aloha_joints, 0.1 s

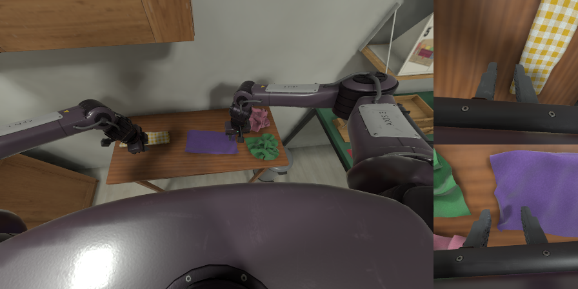R joints 78 32 -106 90 -67 -11 147, 472 -135 812, 3 0 -100, 0 100 0, 40. L joints 83 64 -110 107 -58 -17 50, 453 297 842, 18 0 -98, 97 18 17, 23. Torso joints 764. Base. Head -6 63. Camera 119 -5 1454, 45 -5 -89, -10 -99 0
[1.455, 1.109, -1.916, 1.862, -1.013, -0.294, 0.872, 0.21, 1.367, 0.550, -1.849, 1.564, -1.165, -0.198, 2.567, 0.36, 0.764, 0.000, 0.000, 0.000, -0.101, 1.099]

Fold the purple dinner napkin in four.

[1.454, 1.108, -1.916, 1.861, -1.013, -0.294, 0.872, 0.21, 1.340, 0.548, -1.847, 1.530, -1.136, -0.192, 2.560, 0.39, 0.764, 0.000, 0.000, 0.000, -0.101, 1.099]
